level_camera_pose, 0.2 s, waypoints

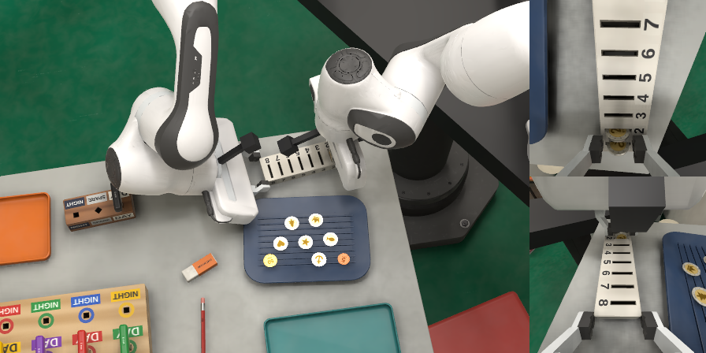R -72 1443 687, 82 53 22, 26 0 -97, 49. L 70 1431 719, -4 100 -1, -27 0 96, 31. Camera 1465, -4 90 42, 100 4 0
R482861422582553522526500403049 L518858430496600499473500596031

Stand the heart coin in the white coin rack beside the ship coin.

R482861422582553522526500403041 L517853428503600501459500591031
